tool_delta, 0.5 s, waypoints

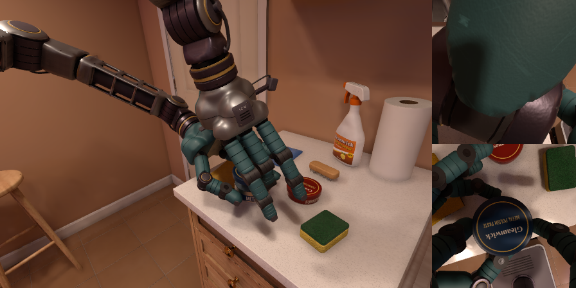R 59 306 473, 27 96 12, 40 0 -92, 85, tips 0 -60 231, 37 124 232, 0 53 234, -37 125 232. L 52 358 485, 60 41 -69, -75 -1 -66, 80, tips 0 54 231, 37 -126 232, 0 -55 234, -37 -126 232. Camera 451, -4 43 90, 100 9 0

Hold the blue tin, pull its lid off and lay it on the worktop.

R502500496500500500485t500536492i500500500m500448483r500500500 L500500500500500500485t500466490i500502501m500554483r500502501
